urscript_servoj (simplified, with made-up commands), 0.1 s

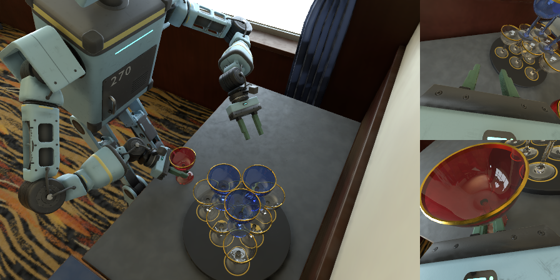R joints 52 45 -91 124 -26 -57 -100, 372 -88 28, 74 39 -55, 47 -89 0, 12. L joints 78 45 -79 116 20 -48 -124, 546 99 171, 71 -44 -56, -52 -85 1, 44. Torso joints 449. Base. Camera 798 -585 920, -36 57 -74, 84 54 0
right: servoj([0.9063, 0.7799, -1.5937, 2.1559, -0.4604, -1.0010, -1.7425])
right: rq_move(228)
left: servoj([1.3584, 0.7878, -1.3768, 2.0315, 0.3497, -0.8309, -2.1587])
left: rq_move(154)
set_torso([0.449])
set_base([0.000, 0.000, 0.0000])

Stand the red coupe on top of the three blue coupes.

right: servoj([0.9299, 0.7910, -1.5855, 2.2047, -0.4167, -1.0306, -1.7725])
right: rq_move(237)
left: servoj([1.3582, 0.7873, -1.3768, 2.0316, 0.3491, -0.8322, -2.1582])
